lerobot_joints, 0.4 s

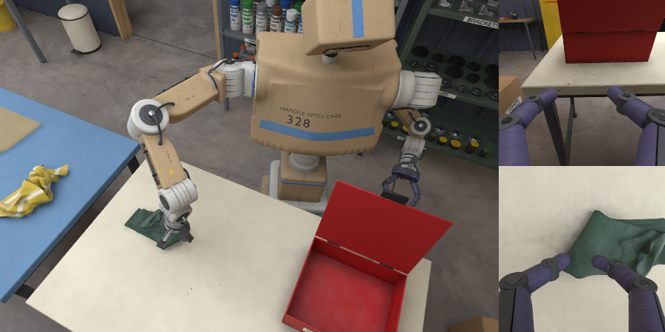R joints 103 42 -128 89 -72 6 -112, 381 -427 50, -10 -19 -98, -38 -90 22, 24, tips 0 -22 145, 0 19 144. L joints -56 -4 41 122 -52 26 97, 200 310 74, 93 -33 -17, -33 -94 1, 58, tips 0 38 146, 0 -37 147. Torso joints 516. Base. Camera 802 -157 1025, -59 -5 -80, -9 100 1
{"right_j1.pos": 103.4, "right_j2.pos": 41.7, "right_j3.pos": -128.4, "right_j4.pos": 88.9, "right_j5.pos": -72.1, "right_j6.pos": 6.1, "right_j7.pos": -112.2, "right_grip.pos": 19, "right_thumb_x.pos": 0.0, "right_thumb_y.pos": -21.9, "right_thumb_z.pos": 144.6, "right_index_x.pos": 0.0, "right_index_y.pos": 18.8, "right_index_z.pos": 144.4, "left_j1.pos": -56.0, "left_j2.pos": -4.2, "left_j3.pos": 41.3, "left_j4.pos": 121.8, "left_j5.pos": -52.4, "left_j6.pos": 26.1, "left_j7.pos": 96.7, "left_grip.pos": 46, "left_thumb_x.pos": 0.0, "left_thumb_y.pos": 38.0, "left_thumb_z.pos": 145.7, "left_index_x.pos": 0.0, "left_index_y.pos": -36.8, "left_index_z.pos": 146.5, "t1.pos": 515.5, "forward.pos": 0.0, "left.pos": 0.0, "turn_left.pos": 0.0}

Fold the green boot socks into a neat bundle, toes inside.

{"right_j1.pos": 98.9, "right_j2.pos": 40.5, "right_j3.pos": -129.0, "right_j4.pos": 86.1, "right_j5.pos": -68.7, "right_j6.pos": 4.0, "right_j7.pos": -112.6, "right_grip.pos": 28, "right_thumb_x.pos": 0.0, "right_thumb_y.pos": -26.7, "right_thumb_z.pos": 145.8, "right_index_x.pos": 0.0, "right_index_y.pos": 25.6, "right_index_z.pos": 146.2, "left_j1.pos": -56.0, "left_j2.pos": -4.2, "left_j3.pos": 41.3, "left_j4.pos": 121.7, "left_j5.pos": -52.4, "left_j6.pos": 26.1, "left_j7.pos": 96.7, "left_grip.pos": 46, "left_thumb_x.pos": 0.0, "left_thumb_y.pos": 38.8, "left_thumb_z.pos": 145.6, "left_index_x.pos": 0.0, "left_index_y.pos": -37.5, "left_index_z.pos": 146.1, "t1.pos": 515.5, "forward.pos": 0.0, "left.pos": 0.0, "turn_left.pos": 0.0}
